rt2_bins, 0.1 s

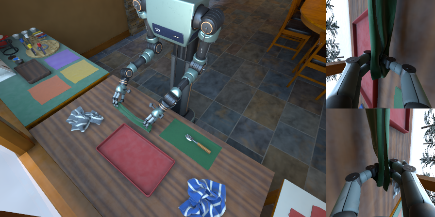R 515 -145 836, 75 22 -63, 64 0 77, 1, tips 0 -8 144, 12 10 146, -12 10 146. L 517 135 834, 74 -25 -62, -64 1 -77, 0, tips 0 8 144, 12 -9 146, -12 -8 145. Base. Camera 897 564 1724, -49 -38 -78, -61 79 0

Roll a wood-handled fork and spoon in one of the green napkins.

0 128 128 128 128 128 128 255 128 128 128 128 128 128 128 128 128 128 128 128 128 128 128 255 128 128 128 128 128 128 128 128 128 128 128 128
